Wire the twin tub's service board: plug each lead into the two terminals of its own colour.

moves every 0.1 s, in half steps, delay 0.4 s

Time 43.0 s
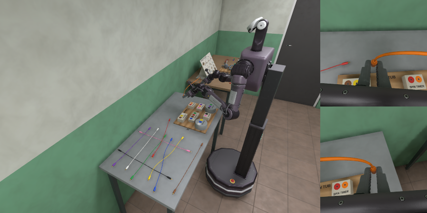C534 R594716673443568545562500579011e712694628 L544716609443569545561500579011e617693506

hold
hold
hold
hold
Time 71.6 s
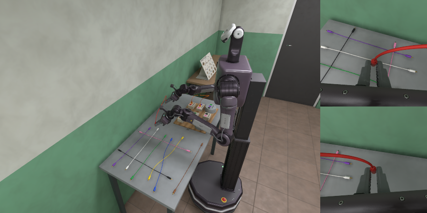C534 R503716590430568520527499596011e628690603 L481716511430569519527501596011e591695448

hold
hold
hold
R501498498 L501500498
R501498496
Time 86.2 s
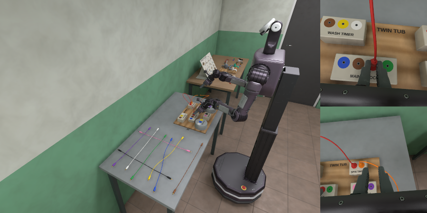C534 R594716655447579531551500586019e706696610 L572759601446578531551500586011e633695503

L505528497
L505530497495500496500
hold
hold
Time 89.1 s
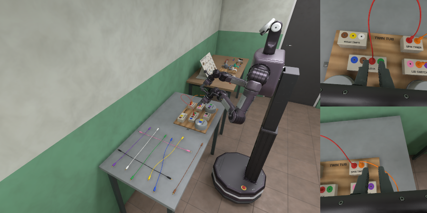C534 R594716655447579531551500586019e706696610 L578726597448579532551500586019e622692495

L456496447
L467500460
L481500479
hold
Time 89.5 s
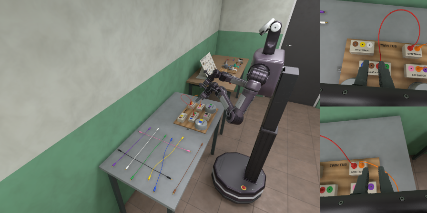C534 R594716655447579531551500586019e707696610 L571716589448579531551500586019e620691491

hold
hold
hold
hold
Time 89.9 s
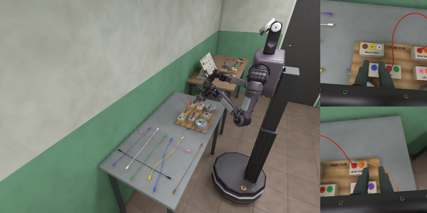C534 R594716655447579531551500586019e707696610 L565716582448579531551500586019e632694489

L503498498
hold
hold
hold
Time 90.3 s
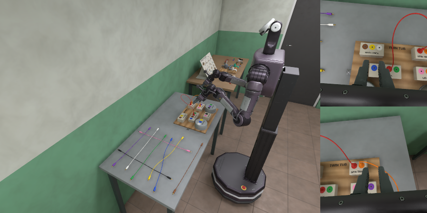C534 R594716655447579531551500586019e707696610 L565716582447579531551500586019e632694489

B500501500
B501505500
B502512500
B503518500
B505524500
B506530500
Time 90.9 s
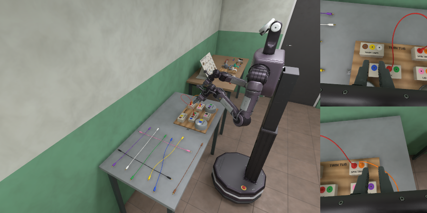C534 R594716655447579531551500586019e706696610 L565716582447579531551500586019e632694488

L501500497 B507535500
B507539500
B508544500
B509549500
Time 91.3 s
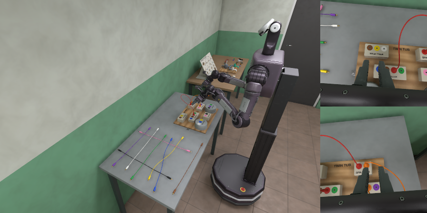C534 R590716650447579531551500586019e702696604 L560716577447579531551500586019e627694483

B510553501
B511556501
B511559500
B511562500
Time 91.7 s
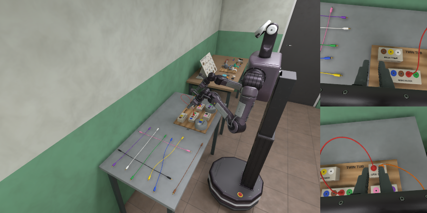C534 R576716635447579531551500586019e686696587 L547716562447579531551500586019e612694466

B512564500
B513565500
B513566500
B512566501
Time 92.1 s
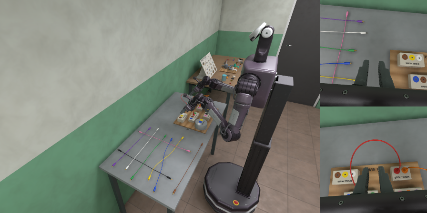C534 R561716618447579531551500586019e673696572 L532716545447579531551500586019e599694451

B512566501
B512566500
B512565500
B512562500
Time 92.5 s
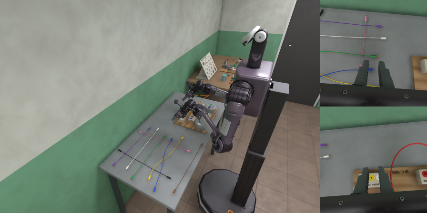C534 R541716596447579531551500586019e653696550 L512716523447579531551500586019e579694429

B511560500
B511557500
B510554501
B510550501
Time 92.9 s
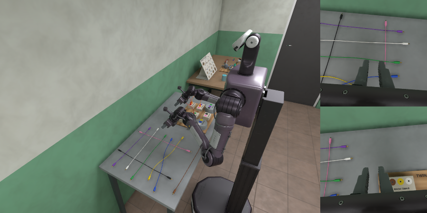C534 R521716573447579531550500586019e634696528 L492716500447579531551500586019e559694407

B509546500
B508541500
B506536500
B505531500
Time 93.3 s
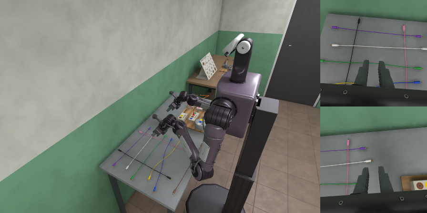C534 R504716554447579531550500586019e616696509 L475716481447579531551500586019e542694388

B505526500
B504520500
B503513500
B501507500
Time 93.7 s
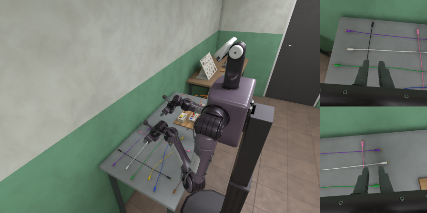C534 R490716538447579531550500586019e602696492 L461716465447579531551500586019e528694371

hold
hold
hold
hold
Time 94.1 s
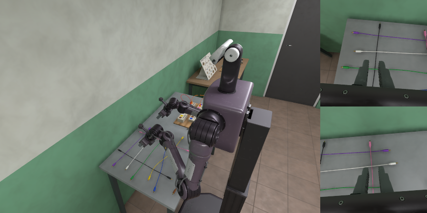C534 R484716532447579531550500586019e597696487 L456716459447579531551500586019e523694366

hold
hold
hold
hold
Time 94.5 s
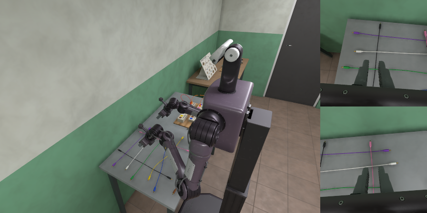C534 R485716532447579531550500586019e597696487 L456716459447579531551500586019e523694366

hold
R504502500501498497517 L501502497497502499517
R504508500503494493500 L498508494493506500500
R507516500507490488500 L495516489487510499500
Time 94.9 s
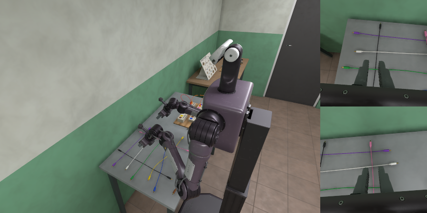C534 R485716532447579531550500586019e597696487 L456716459447579531551500586019e523694366

R510524501508484483500 L492526484482516497500
R513534501511478476500 L490536480475522497500
R516544502514474470500 L487542475467528497500
R518550503517468463500 L482548471460532497500
